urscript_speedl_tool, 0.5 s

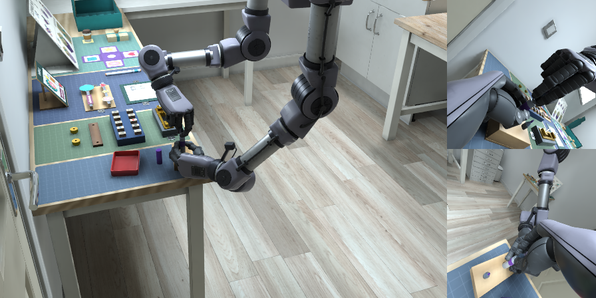R -117 735 1272, -1 100 -1, 72 0 -70, 4, tips 15 38 124, 21 56 126, 5 56 125, -12 41 57, -27 39 52. L -116 779 1265, -34 0 94, 94 0 34, 10, tips 15 -34 124, 21 -59 125, 5 -59 124, -12 -43 55, -28 -40 51. Base. Camera 854, 0 53 85, 100 -1 0

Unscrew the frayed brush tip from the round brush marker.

speedl(in_tool([-0.001, -0.001, 0.000, 0.00, 0.00, -0.22]), a=5) # right
rq_move(255) # right
set_thumb([-0.002, -0.006, 0.003]) # right
set_index([0.001, 0.004, 0.002]) # right
set_middle([0.000, 0.004, 0.002]) # right
set_ring([0.000, 0.003, -0.003]) # right
set_little([0.000, 0.002, -0.003]) # right
speedl(in_tool([0.000, 0.000, 0.000, 0.00, 0.00, 0.00]), a=5) # left
rq_move(255) # left
set_thumb([0.000, 0.000, 0.000]) # left
set_index([0.000, 0.000, 0.000]) # left
set_middle([0.000, 0.000, 0.000]) # left
set_ring([0.000, 0.000, 0.000]) # left
set_little([0.000, 0.000, 0.000]) # left
set_base([0.000, 0.000, 0.000])
